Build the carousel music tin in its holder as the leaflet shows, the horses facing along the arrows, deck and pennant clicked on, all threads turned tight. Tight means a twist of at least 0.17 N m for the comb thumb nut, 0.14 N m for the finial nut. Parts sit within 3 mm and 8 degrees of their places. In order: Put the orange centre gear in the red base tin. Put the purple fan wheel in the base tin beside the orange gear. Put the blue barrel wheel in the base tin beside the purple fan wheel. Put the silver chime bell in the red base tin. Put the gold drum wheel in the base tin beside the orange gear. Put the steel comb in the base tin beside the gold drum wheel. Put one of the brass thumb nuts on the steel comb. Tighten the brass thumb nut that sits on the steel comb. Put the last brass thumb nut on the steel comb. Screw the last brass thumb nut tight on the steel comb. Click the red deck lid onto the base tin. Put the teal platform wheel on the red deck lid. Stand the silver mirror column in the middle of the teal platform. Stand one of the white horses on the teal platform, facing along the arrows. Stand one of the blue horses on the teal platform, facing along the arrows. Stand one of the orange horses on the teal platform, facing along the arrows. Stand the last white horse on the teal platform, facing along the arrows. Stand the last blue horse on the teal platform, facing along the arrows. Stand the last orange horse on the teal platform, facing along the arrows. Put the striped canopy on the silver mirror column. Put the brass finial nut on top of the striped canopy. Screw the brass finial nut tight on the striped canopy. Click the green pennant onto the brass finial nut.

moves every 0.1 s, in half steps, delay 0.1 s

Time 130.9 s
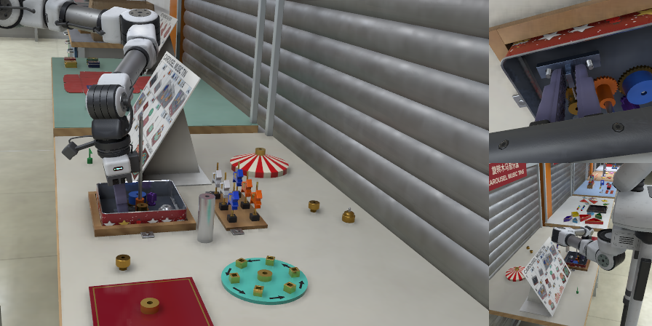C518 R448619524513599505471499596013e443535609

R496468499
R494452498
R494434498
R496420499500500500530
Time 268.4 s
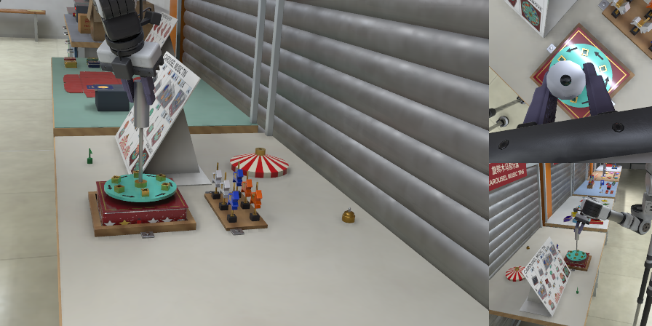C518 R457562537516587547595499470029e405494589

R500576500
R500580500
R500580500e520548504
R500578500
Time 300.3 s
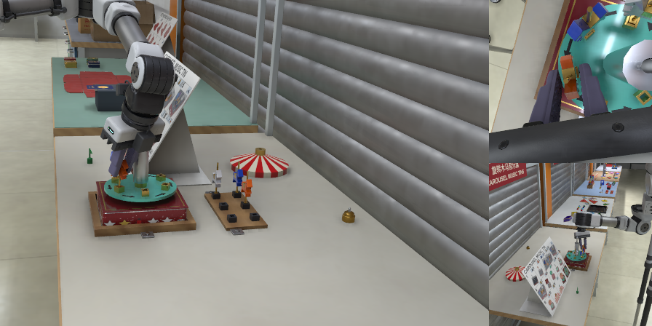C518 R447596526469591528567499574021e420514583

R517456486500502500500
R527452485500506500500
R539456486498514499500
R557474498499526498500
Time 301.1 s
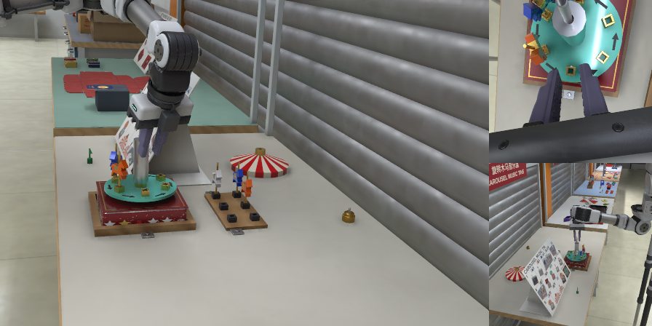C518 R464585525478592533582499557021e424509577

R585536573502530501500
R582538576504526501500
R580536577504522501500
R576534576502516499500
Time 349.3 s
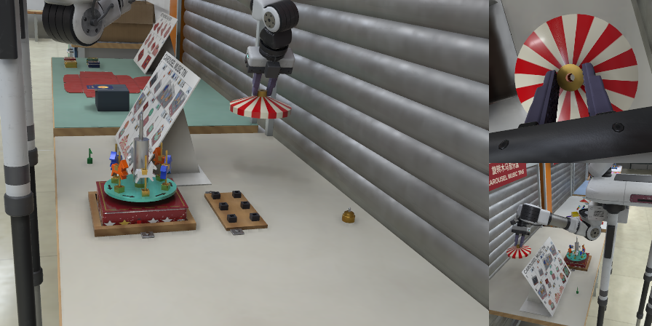C518 R520567618491587549598499520027e460493648

R492398477500514500500e483482501
R494404479499512502500e486482498
R495412482500510500500
R496432486
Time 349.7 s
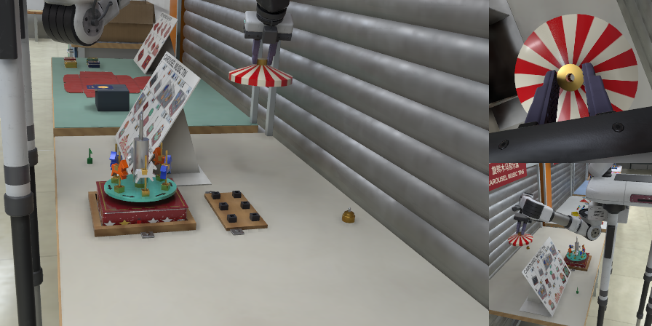C518 R518547613495587549599499511027e456487647

R497456491502504501500
R499480496
hold
hold
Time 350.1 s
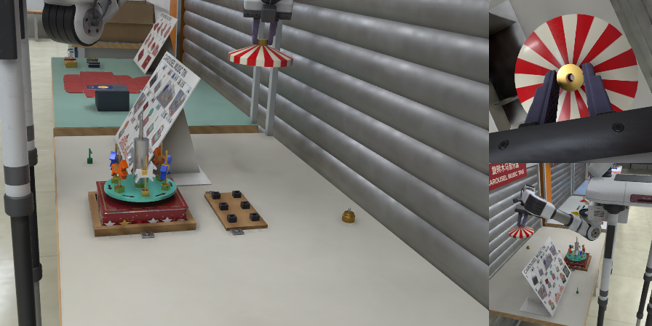C518 R518536611497587550600499508027e454482645

hold
B499499500
B495497500
B486492500
B475486500
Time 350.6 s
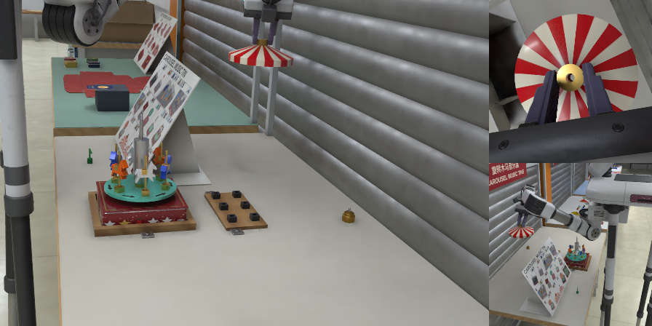C518 R518537610497587550600500508027e454482644

B464480500
B456475500
B449471500
B443468500
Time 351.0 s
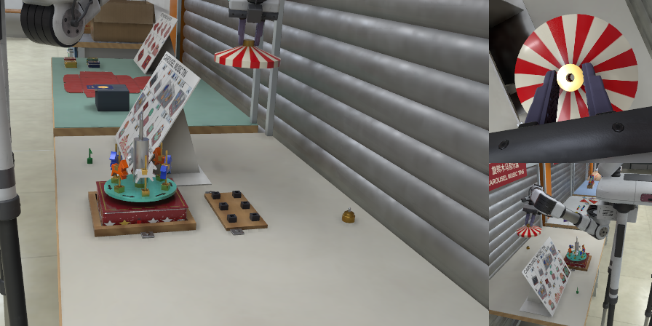C518 R507537600497587550600500508027e444482634

B439466500
B438464500
B438464500
B440466500
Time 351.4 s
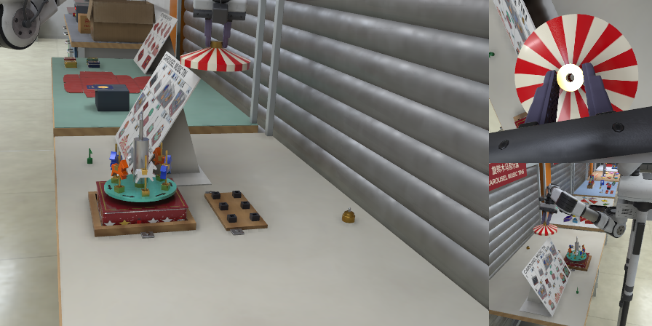C518 R488536580497587550600499508027e425482614

R500500500 B444469500
B450472500
B458476500
B467481500
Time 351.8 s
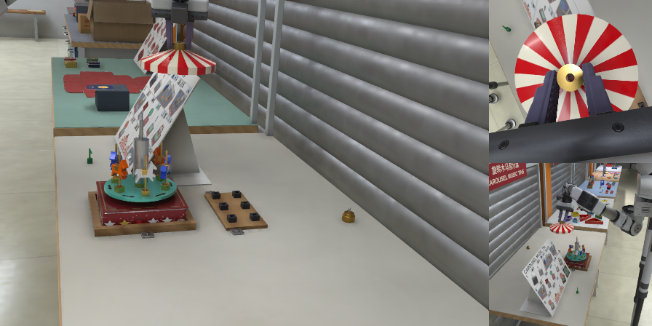C518 R470536561497587550600499508027e407482595

B477486500
B487492500
hold
hold
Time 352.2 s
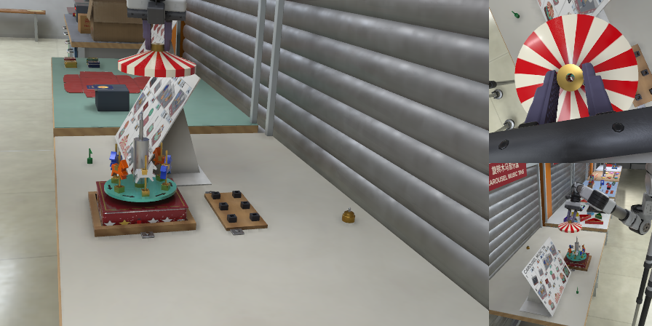C518 R461536552497587550600499508027e398482586

hold
hold
hold
hold
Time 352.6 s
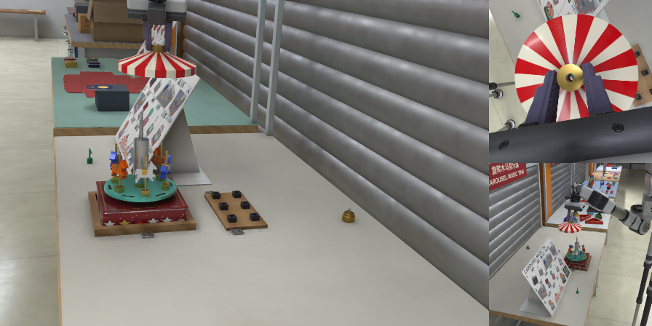C518 R462536552497587550600500508027e399482587

hold
R497508489498504499500
R495518475494510500500
R488534457494522500500
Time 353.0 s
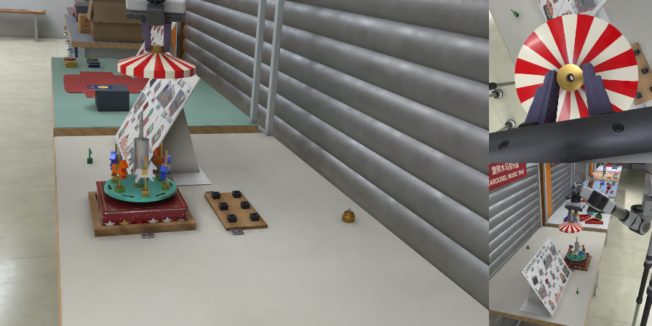C518 R461537551498587549600499506027e399482586

R483548445494530500500
R480558442498534499500
R481558451502530499500
R485546466506520500500
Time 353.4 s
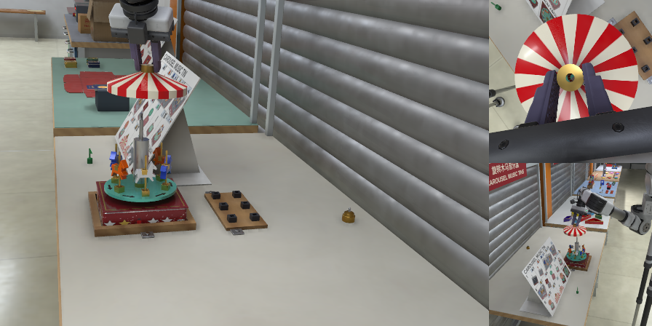C518 R458547540508588546599499486027e401486587

R491530481504512499500
R498514493
hold
R500500500
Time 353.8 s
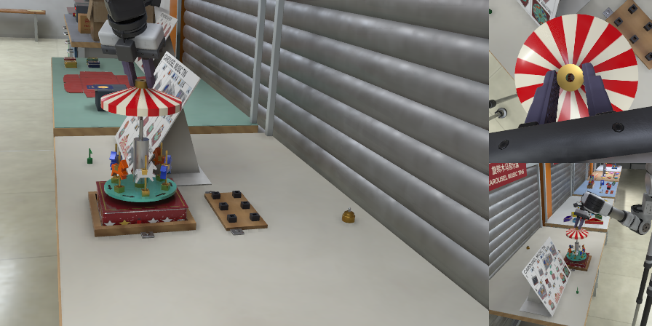C518 R457553537512587548598499478027e404487586

hold
R500500500502500501500
hold
hold
R500502500
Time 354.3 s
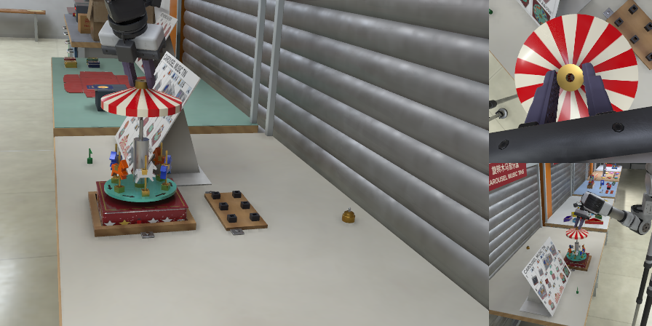C518 R457553537511587549598499478027e404487586

R500506500
R498516499
R498522499
R500530500
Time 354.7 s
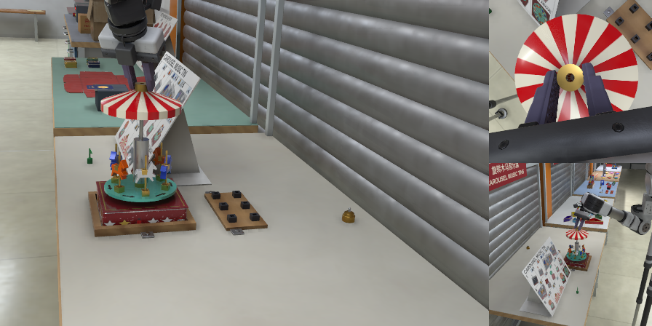C518 R457555537511587549598499478027e405488586

R502532501
R500532500
R500526500
R500520500
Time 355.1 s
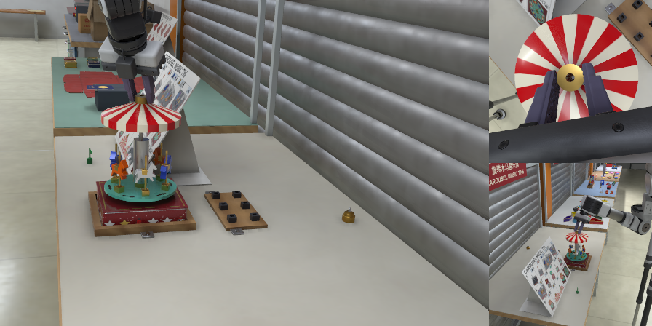C518 R457561537511586549598499478027e407491586

R500512500
R500508500
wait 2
R500506500
R500504500
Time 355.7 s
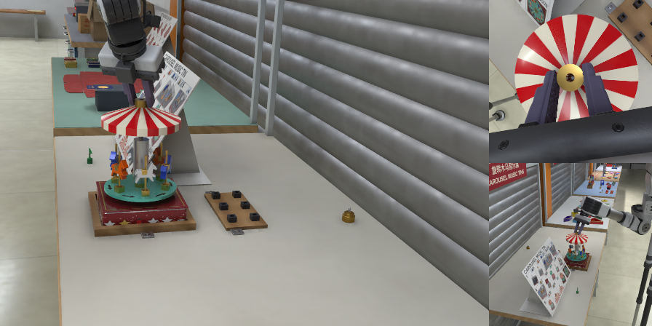C518 R457562537512586549598499478027e407491586

R499502502
hold
hold
R498502501
hold
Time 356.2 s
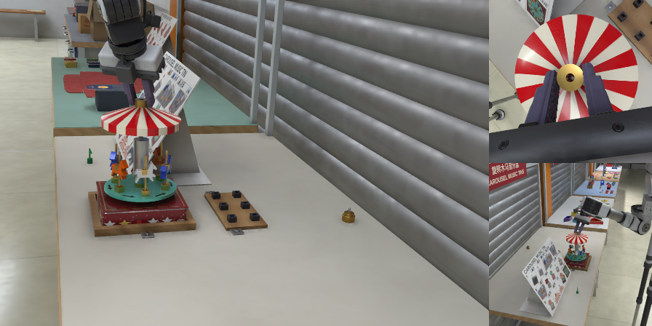C518 R457562537512587549598499478027e407491586

R498502499
hold
R499500498
hold
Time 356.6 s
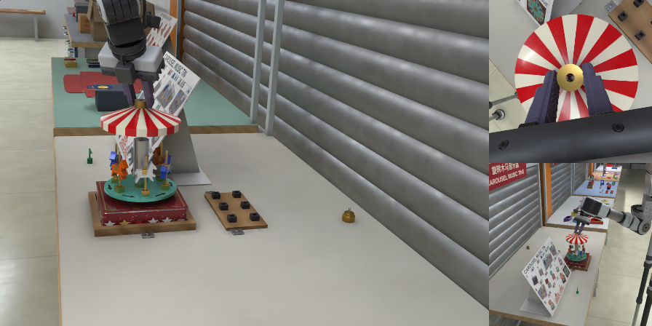C518 R457563537512587549598499478027e407492586

R501500498
R502500499
hold
R502500501
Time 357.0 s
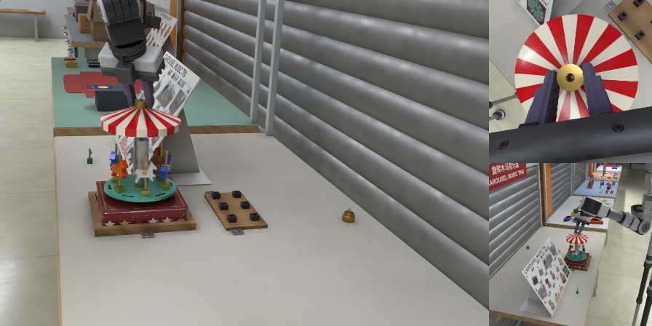C518 R457563536511586549598499478027e407492586

hold
R501498502
hold
R499500502
hold
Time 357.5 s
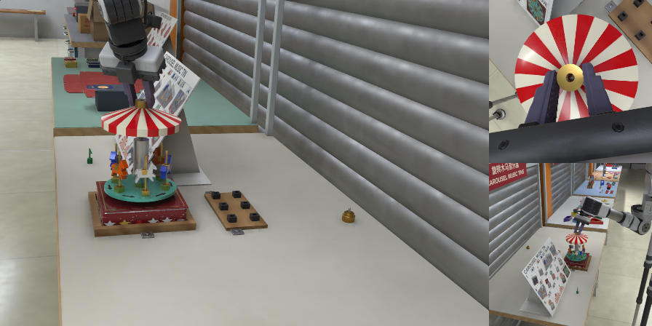C518 R457563537511587549598499478027e407492586

R498502499
R500502500
R500502500
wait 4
R500502500
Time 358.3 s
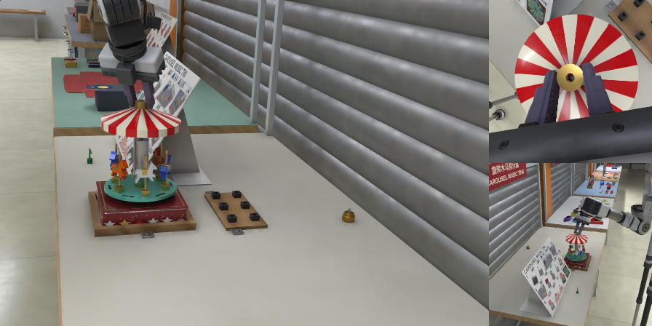C518 R457563537511587549598499478027e407492586

hold
hold
hold
R500504500
R500510500
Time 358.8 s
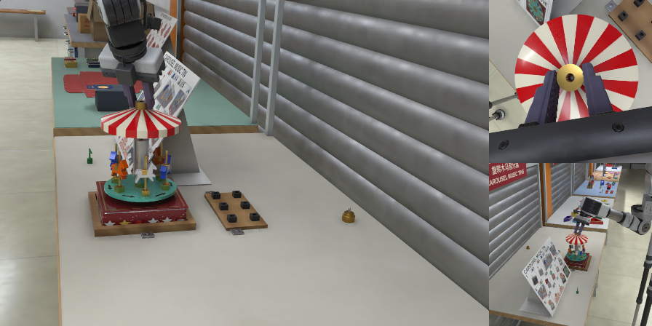C518 R457563537512587549598499478027e407492586

R500520500
R500526500
R498526499
R500522500
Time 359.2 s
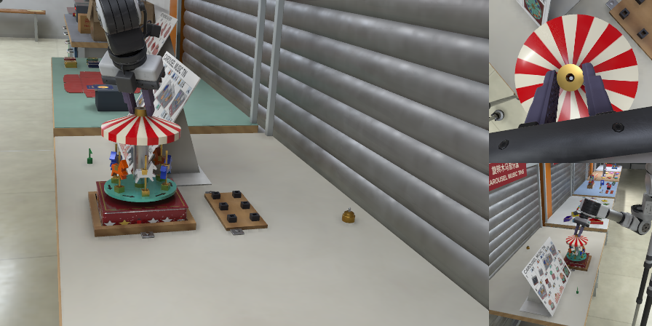C518 R457568537512586549598499478027e408493586

R500516500
R500510500
hold
hold
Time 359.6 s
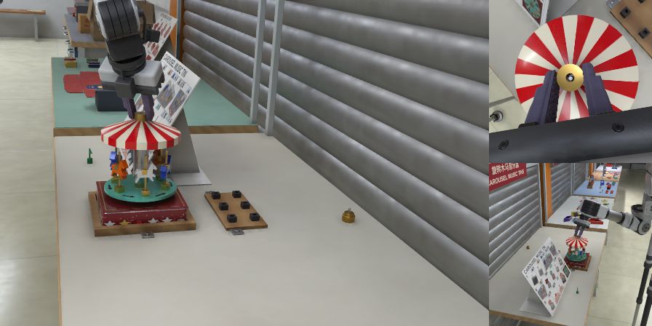C518 R457569537512586549598499478027e409495586

R500506500
R500504500
hold
R501502502
R499502502
hold
R498502501
R498502499
